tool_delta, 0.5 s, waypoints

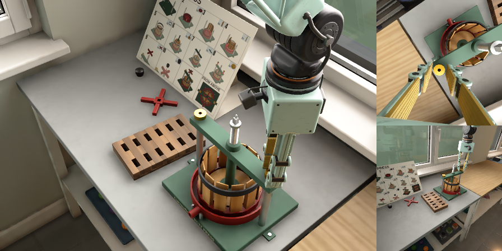R 168 681 554, 0 100 0, 0 0 100, 38. Base. Camera 906, -1 71 71, 100 1 0

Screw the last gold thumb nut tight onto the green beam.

R500500500500500521480 B500500500
